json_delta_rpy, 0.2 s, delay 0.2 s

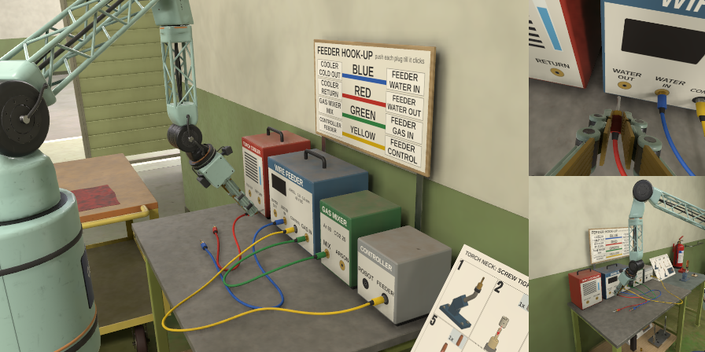R 681 429 99, 58 5 -81, 7 -100 -1, 16. Camera 117 -1075 726, 37 88 -31, 92 -40 -5

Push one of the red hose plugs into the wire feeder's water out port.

{"arm": {"position": {"x": 3.5, "y": -0.6, "z": -3.4}, "rotation": {"roll": -0.2, "pitch": -0.2, "yaw": -0.4}, "grip": 0.00}}
